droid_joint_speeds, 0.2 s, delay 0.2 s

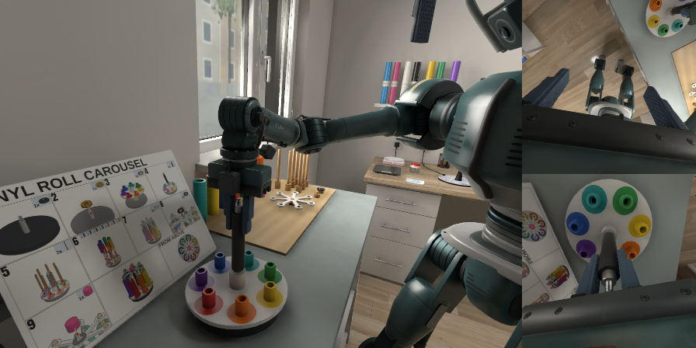R joints 76 17 -62 64 -113 104 -5, 579 -125 178, 0 0 -100, -72 69 0, 25. L joints 153 21 -121 80 -34 100 -132, 400 114 503, 0 0 -100, 0 -100 0, 110. Torso joints 428. Base. Camera 699 343 426, -31 -91 -29, -95 32 4

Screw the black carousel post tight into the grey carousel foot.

[-0.05, -0.03, 0.11, -0.01, -0.10, 0.06, 1.94, 0.87, 0.00, 0.00, 0.00, -0.01, 0.00, 0.00, 0.00, 0.00, -0.001, 0.000, 0.000, 0.00]
